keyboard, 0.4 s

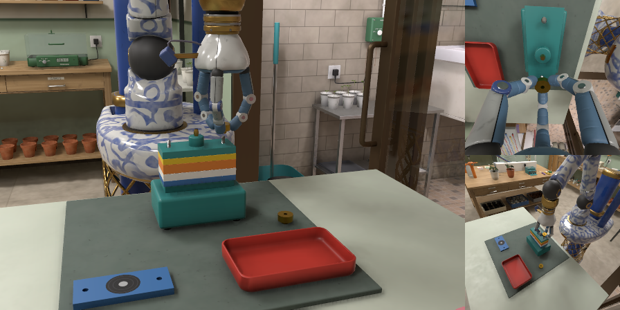R -15 193 782, 1 100 0, 19 0 98, 21, tips 0 -18 146, 17 9 146, -15 10 146. Base. Camera 365, 0 30 95, 100 -1 0

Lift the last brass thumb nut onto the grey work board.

> r5 x15
